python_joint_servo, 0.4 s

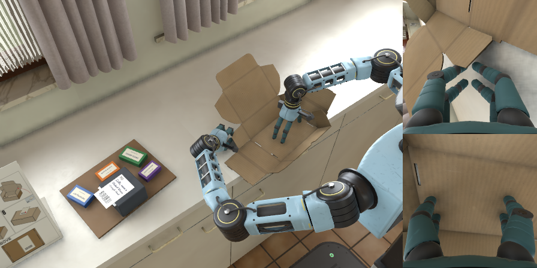R joints 93 18 -103 84 -86 79 138, 489 -33 14, 0 0 -100, -30 96 0, 112, tips 19 -67 131, 19 67 131, -19 66 130, -19 -67 131. L joints 56 55 -64 82 -62 47 119, 592 191 29, 36 -73 -57, -25 51 -82, 6, tips 18 11 131, 19 -11 131, -19 -10 131, -19 11 131. Torso joints 728. Base. Camera -143 752 1119, 56 -34 -76, -57 -82 -5
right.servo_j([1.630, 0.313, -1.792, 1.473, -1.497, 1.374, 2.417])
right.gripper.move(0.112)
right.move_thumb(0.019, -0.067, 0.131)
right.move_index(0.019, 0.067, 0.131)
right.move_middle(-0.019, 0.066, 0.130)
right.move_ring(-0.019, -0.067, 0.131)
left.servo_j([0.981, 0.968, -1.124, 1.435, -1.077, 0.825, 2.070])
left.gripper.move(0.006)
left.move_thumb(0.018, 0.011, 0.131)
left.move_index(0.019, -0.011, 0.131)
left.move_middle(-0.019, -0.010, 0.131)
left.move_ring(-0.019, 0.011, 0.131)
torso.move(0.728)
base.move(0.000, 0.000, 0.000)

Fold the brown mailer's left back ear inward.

right.servo_j([1.615, 0.311, -1.800, 1.463, -1.501, 1.362, 2.410])
right.gripper.move(0.102)
right.move_thumb(0.019, -0.064, 0.132)
right.move_index(0.019, 0.065, 0.133)
right.move_middle(-0.019, 0.065, 0.132)
right.move_ring(-0.019, -0.064, 0.132)
left.servo_j([0.957, 1.130, -1.159, 1.755, -1.156, 0.700, 2.254])
left.move_thumb(0.018, 0.011, 0.132)
left.move_index(0.019, -0.011, 0.132)
left.move_middle(-0.019, -0.011, 0.131)
torso.move(0.727)
